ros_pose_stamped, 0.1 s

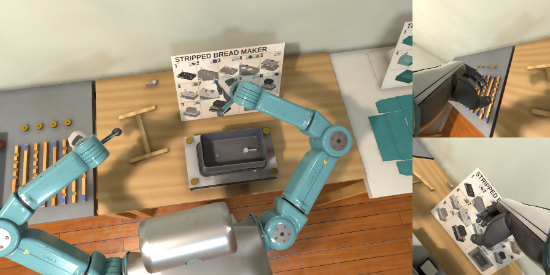R 563 -237 242, 0 0 -100, 100 8 0, 30, tips 15 24 124, 23 69 125, 6 69 125. L 503 242 260, 0 -1 -100, -74 -67 0, 26, tips 15 -26 124, 25 -67 125, 6 -67 125. Base. Camera 130 -42 1195, 31 -9 -95, -28 -96 0
right_pose: {position: {x: 0.5630, y: -0.2370, z: 0.2417}, orientation: {x: -0.679, y: -0.734, z: 0.001, w: 0.002}}
right_gripper: {position: 0.0298}
right_thumb: {thumb_x: 0.0151, thumb_y: 0.0245, thumb_z: 0.1240}
right_index: {index_x: 0.0235, index_y: 0.0693, index_z: 0.1253}
right_middle: {middle_x: 0.0061, middle_y: 0.0692, middle_z: 0.1250}
left_pose: {position: {x: 0.5029, y: 0.2418, z: 0.2601}, orientation: {x: 0.915, y: -0.403, z: 0.002, w: 0.002}}
left_gripper: {position: 0.0262}
left_thumb: {thumb_x: 0.0147, thumb_y: -0.0258, thumb_z: 0.1242}
left_index: {index_x: 0.0245, index_y: -0.0666, index_z: 0.1248}
left_middle: {middle_x: 0.0063, middle_y: -0.0673, middle_z: 0.1250}
base: {forward: 0.0000, left: 0.0000, turn_left: 0.000}

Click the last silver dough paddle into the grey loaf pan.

right_pose: {position: {x: 0.5625, y: -0.2370, z: 0.2420}, orientation: {x: -0.679, y: -0.734, z: 0.000, w: 0.001}}
right_gripper: {position: 0.0303}
right_thumb: {thumb_x: 0.0153, thumb_y: 0.0242, thumb_z: 0.1241}
right_index: {index_x: 0.0235, index_y: 0.0695, index_z: 0.1259}
right_middle: {middle_x: 0.0061, middle_y: 0.0694, middle_z: 0.1251}
left_pose: {position: {x: 0.5023, y: 0.2415, z: 0.2605}, orientation: {x: 0.915, y: -0.403, z: 0.001, w: 0.002}}
left_gripper: {position: 0.0260}
left_middle: {middle_x: 0.0062, middle_y: -0.0671, middle_z: 0.1249}
base: {forward: 0.0227, left: 0.0146, turn_left: 0.104}
